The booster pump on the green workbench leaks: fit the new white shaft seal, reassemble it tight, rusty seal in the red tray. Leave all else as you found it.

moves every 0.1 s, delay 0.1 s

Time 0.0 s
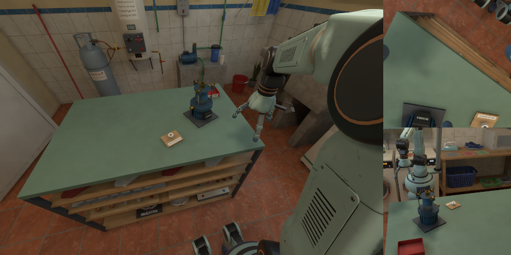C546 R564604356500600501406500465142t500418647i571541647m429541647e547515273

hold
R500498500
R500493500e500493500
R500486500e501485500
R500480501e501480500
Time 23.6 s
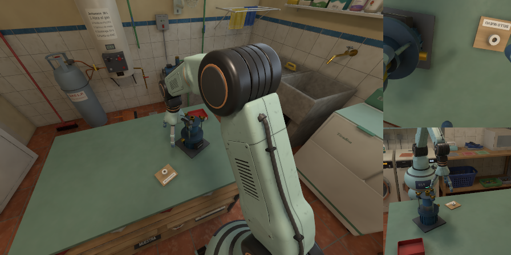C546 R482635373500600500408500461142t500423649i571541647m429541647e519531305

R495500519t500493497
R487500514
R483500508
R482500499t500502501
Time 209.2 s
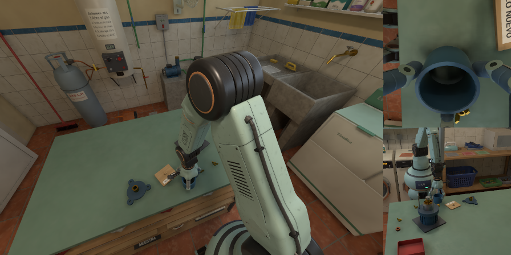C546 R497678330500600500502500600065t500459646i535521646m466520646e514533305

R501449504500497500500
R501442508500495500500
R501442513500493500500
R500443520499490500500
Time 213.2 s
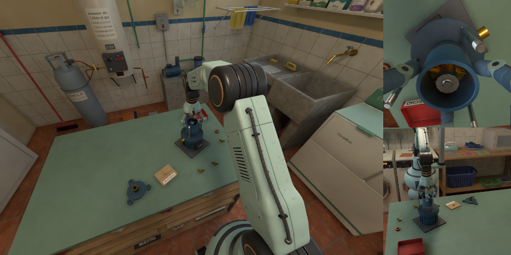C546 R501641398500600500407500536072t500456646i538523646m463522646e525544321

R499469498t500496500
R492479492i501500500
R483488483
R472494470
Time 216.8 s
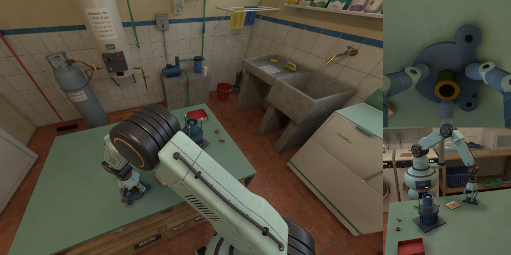C546 R429684321500600500407500536049t500468646i528516646m472516646e479555295

Rt500501501i500500501m501500501
Rt500503499i495497499m504498499
Rt500503501i498499502m501499502
Ri498499501m502499501
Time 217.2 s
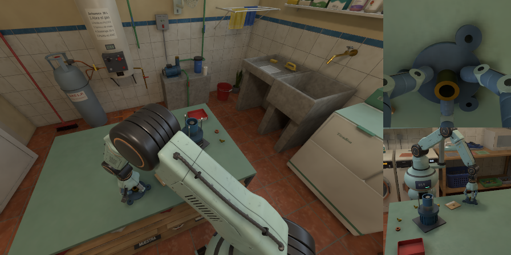C546 R429684321500600500407500536038t500473646i523513646m477514645e479555295

Rt500503501i498499501m502499501
Rt500505500i496498500m504498500
Rt500505500i496497500m504498500
Rt500505500i496497500m504498500
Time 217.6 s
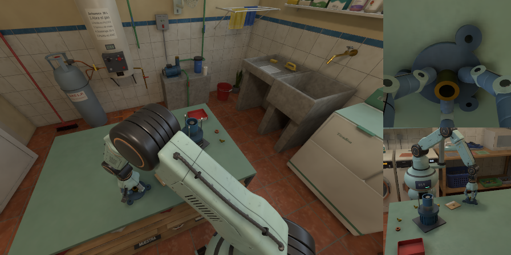C546 R429684321500600500407500536030t500477647i520512647m479512646e479555295

Rt500505500i495497500m504498500
Rt500500499i499500500m504497500
Rt500505498i493496497m506496498
Rt500514493i483490490m515491491
Rt500517492i480488488m518489489
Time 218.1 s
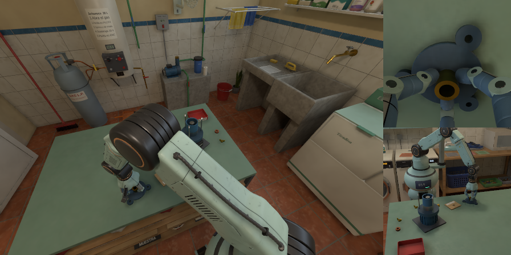C546 R429684321500600500407500536024t500480647i517510647m483510647e479555295

R500498500
R500487500
R500472501t500516492i481488488m518489489
R502456502t500518491i479486486m521487487
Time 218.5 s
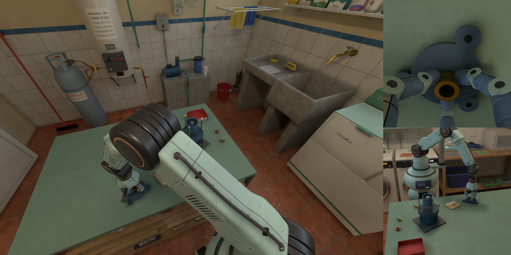C546 R429682320500600500407500536021t500482646i516510646m484510646e480553294

R505443504t500520490i476485484m523486485
R508436509t500521489i475484483m524485484
R512437513
R517439518i476484483
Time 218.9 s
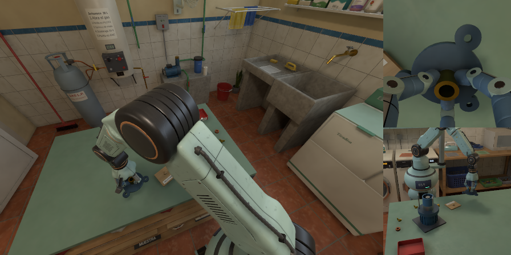C546 R431660323500600500407500536020t500482646i515509646m485510646e489540291

R522443523
R527449530
R532455536
R536464540
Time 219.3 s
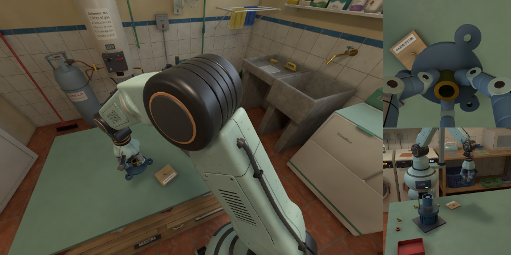C546 R440635333500600500407500536020t500482646i516509646m485510646e503530289

R539471543
R541480545
R543486546
R544491548
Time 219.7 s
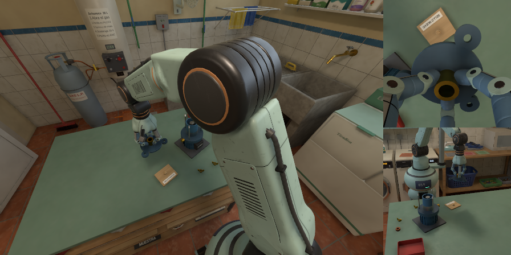C546 R457622351500600500407500536020t500482646i516509646m485510646e513526293

R544495548
R544498548
R544499548
R544500548
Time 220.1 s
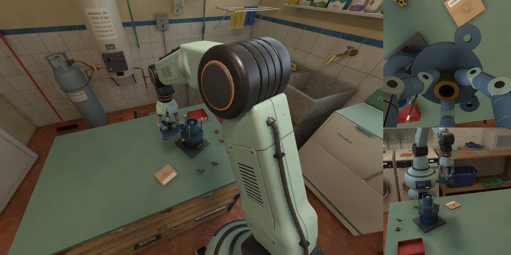C546 R477620372500600499407500536020t500482646i516509646m485510646e519528301

R544501548i477483483m523484483
R539503543
R531506534
R519509520
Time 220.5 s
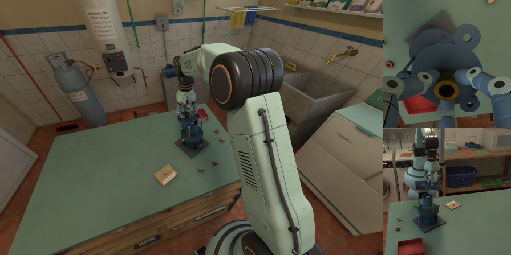C546 R496621392500600499407500536020t500482646i516509646m485509646e525536313

R508510509
R501506502
hold
hold
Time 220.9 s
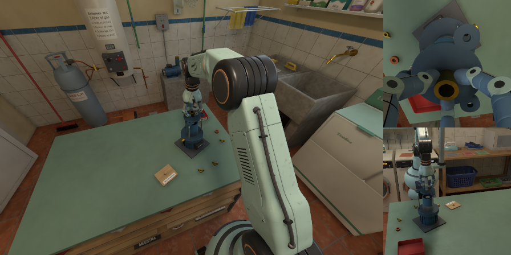C546 R501625398500600500407500536020t500482646i516509646m485509646e526539318

Rm522484484
R500500500
R500506499500502500500
R500512498500503500500
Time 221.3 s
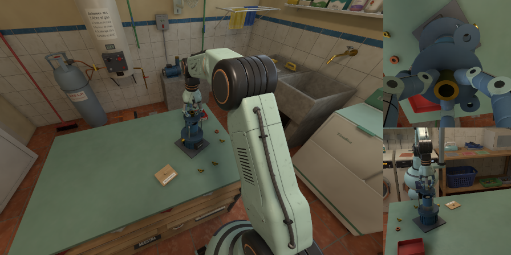C546 R501626398500600500407500536020t500482646i516509646m485509646e526539317

R500514499500503500500
R500513500
R500513500
R500512499
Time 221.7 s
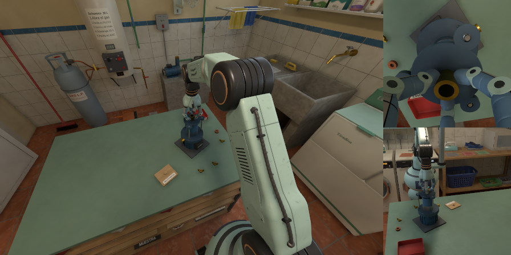C546 R501632398500600500408500539020t500482646i516509646m485509646e526540319

R500506499
hold
R500501500i477483484m521483484
hold
R500502500t500516492i482487489m517487489
R500501500t500506498i494495497m506495497
Rt500499500i501501500m499501500
Rt500497500i503502500m498502500
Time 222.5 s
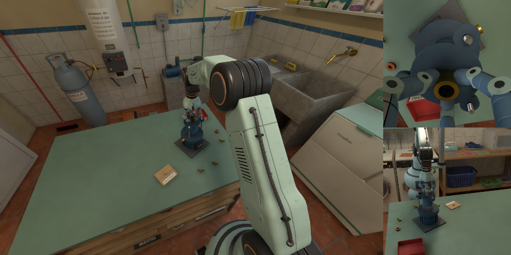C546 R501634398500600500408500539022t500481647i517509646m484510646e525541320

R500498500t500495500i504502500m496502500
R500486500t500491500i508505500m492504500
R501475500
R503476497500499500500t500496500i504503500
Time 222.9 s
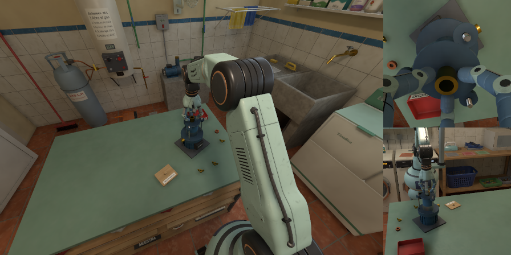C546 R501631398500600500408500539035t500473647i522513646m478513646e526541319

R506482493500496500500
R516488481500491500500
R528494468500486500500
R537501459500482500500
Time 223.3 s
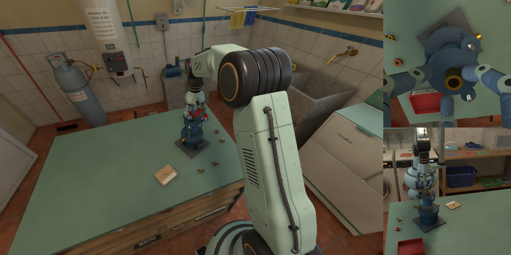C546 R507624391500600501405500530042t500471647i525514646m475515646e529534313

R539508456499480500500
R539519456499480500500
R535529460499482500500
R531540465499484499500
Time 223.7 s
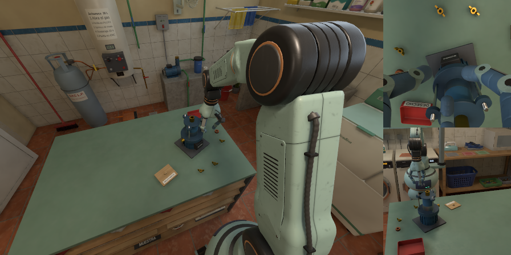C546 R523629373499600501400499501042t500471647i525514646m475515646e536523300

R525548472500487499500
R518555479500490500500
R514559484499493500500
R509559490500496499500
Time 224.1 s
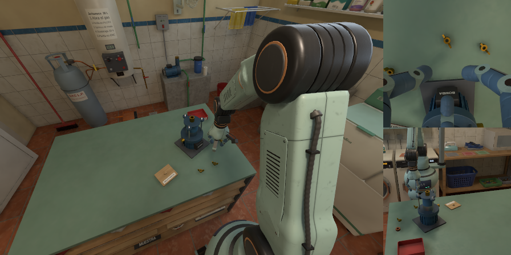C546 R533652362499600500401499483042t500471647i525514646m475515646e539524301

R505558494500497499500
R502548497
R501534499
R500517500
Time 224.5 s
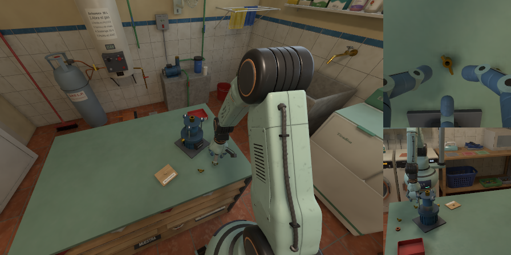C546 R535674359500600499402500479042t500471647i525514646m475515646e539534315

R500505500
hold
hold
R500505501500498500500t500501500
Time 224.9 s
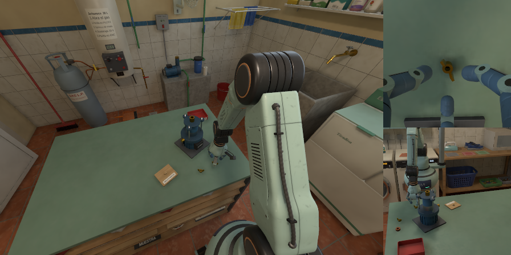C546 R535677359500600500402500479042t500471647i525514646m475515646e538537319

R500512501500496500500t500505499i495497499m505497499
R500517501t500501500i500499500m499500500
R500518501m500500501
R500517500
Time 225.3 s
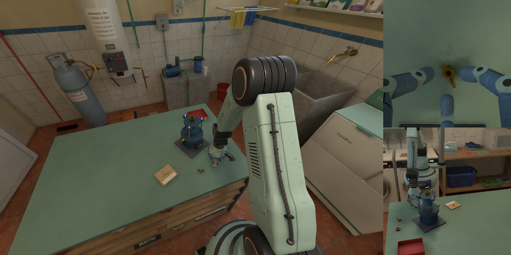C546 R535683360500600500403500476037t500474646i523513646m476514646e538540321

R500513500
R500507500i500501500
hold
hold
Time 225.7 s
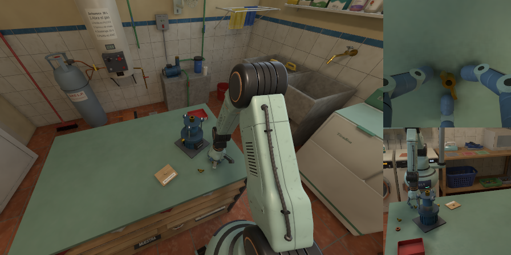C546 R535687360500600500403500476039t500473647i524514646m476514647e537544325

Rt500505500i496498500m505497500
hold
Rt500505500m505497500
Rt500505500i496498500m505497500
Rt500505500i496498500m505497500
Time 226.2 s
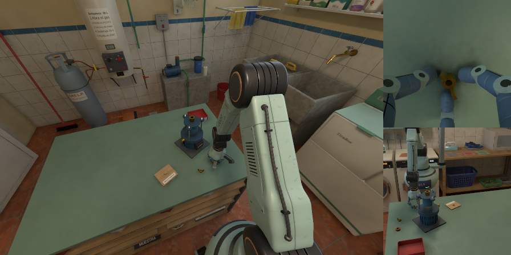C546 R535687360500600500403500476030t500478647i520512646m481512647e537544325

Rt500505500i496498500m505497500
Rt500505500i496497500m505497500
Rt500505500i496497500m505497500
Rt500505500i496497500m505497500
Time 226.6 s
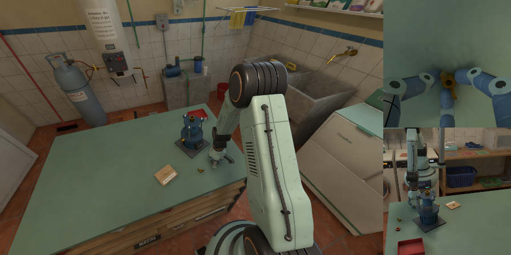C546 R535687360500600500403500476017t500484647i516509646m486508647e537544325

Rt500505500i499500500m505497500
Rt500502499i497499499m503498498
Rt500505497i492495496m508495495
Rt500508495i487492493m512493492
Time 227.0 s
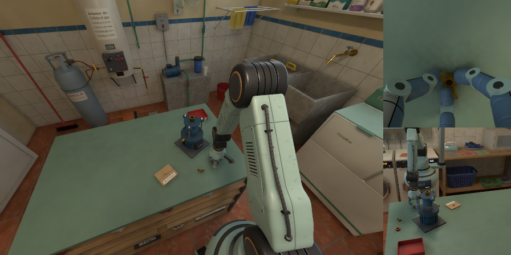C546 R535687360500600500403500476014t500487647i515509647m488507647e537544325

Rt500510494i487492492m513493492
R500498500t500510495i487493493
R500488500
R500475500t500509496i488493494
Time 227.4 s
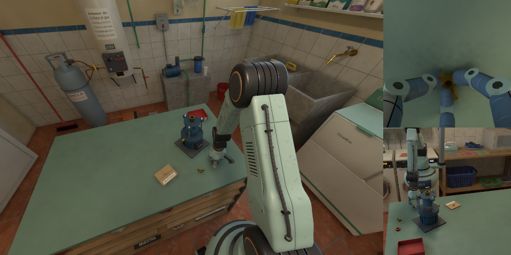C546 R535687359500600500403500476011t500487646i514508646m489506646e537544325

R499459501
R498447502500499500500
R495441505500498500500
R492441509500498500500
